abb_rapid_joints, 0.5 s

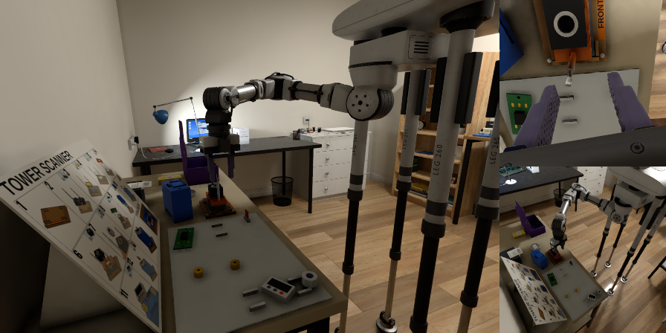R joints 72 101 -94 113 -81 82 -55, 679 -118 948, 0 1 -100, -99 -10 -1, 49. Torso joints 667. Base. Camera 862 607 1160, -34 -91 -24, -93 36 -3
MoveAbsJ [71.9,100.6,-93.5,113.2,-81.3,82.1,-55.5], vmax, fine, tool0;
g_MoveTo 49.1;
Set_torso [667.3];
Set_base [0.0,0.0,0.0];

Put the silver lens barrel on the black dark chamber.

MoveAbsJ [60.1,100.1,-93.7,120.6,-82.7,81.3,-52.3], vmax, fine, tool0;
Set_base [0.0,0.1,0.0];
